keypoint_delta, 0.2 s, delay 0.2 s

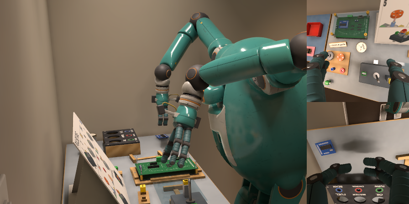R 2 507 2157, -9 99 6, 10 7 -99, 23, tips 0 -21 128, 12 18 130, -12 19 130. L 20 399 1285, -39 87 -30, -21 23 95, 126, tips 0 75 145, 12 -74 147, -12 -74 147. Base. Camera 600, -1 18 98, 100 7 0

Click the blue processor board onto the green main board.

R503502564528500506467497513t500499501i500502500m500501501 L500500500 B500500500
